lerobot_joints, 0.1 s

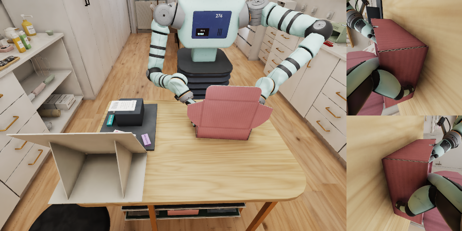R joints 16 14 -19 106 50 -71 -52, 496 -98 24, 66 -10 -74, 11 99 -4, 7, tips 13 32 103, 18 51 104, 4 53 104. L joints 81 52 -111 102 -12 -21 57, 516 114 21, 67 2 -75, 1 100 3, 6, tips 14 -32 104, 18 -50 105, 4 -50 104. Torso joints 278. Base. Camera 1079 -215 565, -77 2 -64, 3 100 0
{"right_j1.pos": 16.5, "right_j2.pos": 14.4, "right_j3.pos": -18.6, "right_j4.pos": 106.4, "right_j5.pos": 50.1, "right_j6.pos": -71.0, "right_j7.pos": -52.5, "right_grip.pos": 9, "right_thumb_x.pos": 12.5, "right_thumb_y.pos": 32.5, "right_thumb_z.pos": 102.8, "right_index_x.pos": 17.9, "right_index_y.pos": 50.7, "right_index_z.pos": 104.3, "right_middle_x.pos": 3.6, "right_middle_y.pos": 53.3, "right_middle_z.pos": 103.8, "left_j1.pos": 80.9, "left_j2.pos": 52.3, "left_j3.pos": -111.1, "left_j4.pos": 101.5, "left_j5.pos": -12.5, "left_j6.pos": -20.6, "left_j7.pos": 57.2, "left_grip.pos": 7, "left_thumb_x.pos": 14.4, "left_thumb_y.pos": -31.6, "left_thumb_z.pos": 103.8, "left_index_x.pos": 17.7, "left_index_y.pos": -49.5, "left_index_z.pos": 104.5, "left_middle_x.pos": 3.7, "left_middle_y.pos": -50.0, "left_middle_z.pos": 104.3, "t1.pos": 277.8, "forward.pos": 0.0, "left.pos": 0.0, "turn_left.pos": 0.0}

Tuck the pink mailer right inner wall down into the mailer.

{"right_j1.pos": 17.0, "right_j2.pos": 16.3, "right_j3.pos": -18.2, "right_j4.pos": 105.2, "right_j5.pos": 53.1, "right_j6.pos": -69.4, "right_j7.pos": -55.4, "right_grip.pos": 0, "right_thumb_x.pos": 13.5, "right_thumb_y.pos": 42.5, "right_thumb_z.pos": 99.8, "right_index_x.pos": 16.8, "right_index_y.pos": 44.0, "right_index_z.pos": 102.2, "right_middle_x.pos": 3.6, "right_middle_y.pos": 52.0, "right_middle_z.pos": 103.8, "left_j1.pos": 81.1, "left_j2.pos": 51.4, "left_j3.pos": -111.2, "left_j4.pos": 101.2, "left_j5.pos": -12.4, "left_j6.pos": -20.1, "left_j7.pos": 56.9, "left_grip.pos": 0, "left_thumb_x.pos": 16.4, "left_thumb_y.pos": -46.6, "left_thumb_z.pos": 97.8, "left_index_x.pos": 16.7, "left_index_y.pos": -43.6, "left_index_z.pos": 102.5, "left_middle_x.pos": 3.7, "left_middle_y.pos": -45.1, "left_middle_z.pos": 102.3, "t1.pos": 277.6, "forward.pos": 0.1, "left.pos": 0.1, "turn_left.pos": 0.0}
